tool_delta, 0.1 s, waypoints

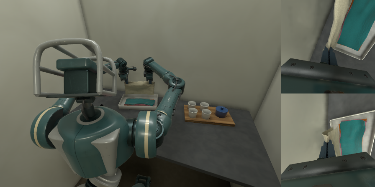R 52 460 1001, 6 91 41, -11 41 -90, 2. L -141 457 1024, 6 91 42, -13 42 -90, 2. Base. Camera 635, -3 49 87, 100 6 0

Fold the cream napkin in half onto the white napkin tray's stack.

R500500496500500500499 L500500496499500500499 B500500500
